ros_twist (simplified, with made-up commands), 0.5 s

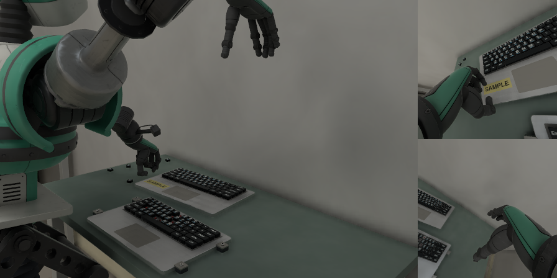R 419 -265 454, 0 0 -100, 100 0 0, 96, tips 15 -12 123, 21 106 124, 4 106 125, -13 107 122, -28 104 102. L 457 149 44, -1 -5 -100, -94 -35 3, 17, tips 17 -24 106, 17 -69 108, 6 -44 74, -10 -40 66, -21 -39 59. Base. Camera -252 -855 500, 67 69 -26, 72 -69 2

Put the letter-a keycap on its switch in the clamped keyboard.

right_twist: {linear: {x: 0.000, y: 0.000, z: 0.000}, angular: {x: 0.00, y: 0.00, z: 0.00}}
right_gripper: {position: 0.096}
right_thumb: {thumb_x: 0.000, thumb_y: 0.000, thumb_z: 0.000}
right_index: {index_x: 0.000, index_y: 0.000, index_z: 0.000}
right_middle: {middle_x: 0.000, middle_y: 0.000, middle_z: 0.000}
right_ring: {ring_x: 0.000, ring_y: 0.000, ring_z: 0.000}
right_little: {little_x: 0.000, little_y: 0.000, little_z: 0.000}
left_twist: {linear: {x: -0.039, y: 0.151, z: -0.061}, angular: {x: 0.09, y: -0.04, z: 0.25}}
left_gripper: {position: 0.017}
left_thumb: {thumb_x: 0.000, thumb_y: 0.000, thumb_z: 0.000}
left_index: {index_x: 0.000, index_y: 0.000, index_z: 0.000}
left_middle: {middle_x: 0.000, middle_y: 0.000, middle_z: 0.000}
left_ring: {ring_x: 0.000, ring_y: 0.000, ring_z: 0.000}
left_little: {little_x: 0.000, little_y: 0.000, little_z: 0.000}
cmd_vel: {linear: {x: 0.000, y: 0.000}, angular: {z: 0.000}}
